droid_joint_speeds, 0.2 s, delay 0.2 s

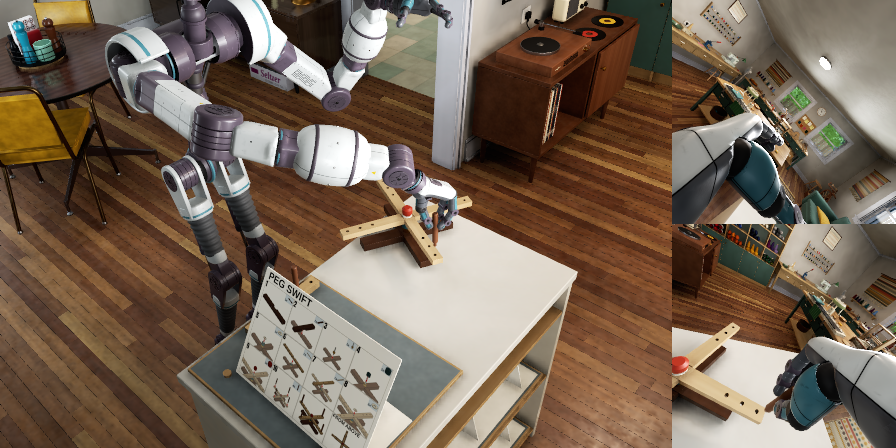R joints 105 14 -111 62 115 -38 -20, 862 93 212, 2 -1 -100, 52 86 0, 5, tips 22 42 153, 34 66 154, 9 69 154. L joints 17 38 47 131 68 -71 79, 519 489 562, 68 -72 -12, -73 -68 -3, 119, tips 21 14 152, 30 -130 154, 6 -130 154. Torso joints 553. Base. Camera 1613 -1043 1329, -54 55 -64, 74 67 -6

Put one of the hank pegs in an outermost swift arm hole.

[0.01, 0.00, -0.01, 0.01, 0.00, 0.01, 0.01, 1.00, 0.000, 0.000, 0.000, 0.000, 0.000, 0.000, 0.000, 0.000, 0.000, 0.00, 0.00, 0.00, 0.00, 0.00, 0.00, 0.00, 0.00, 0.000, 0.000, 0.000, 0.000, 0.000, 0.000, 0.000, 0.000, 0.000, -0.001, 0.000, 0.000, 0.00]
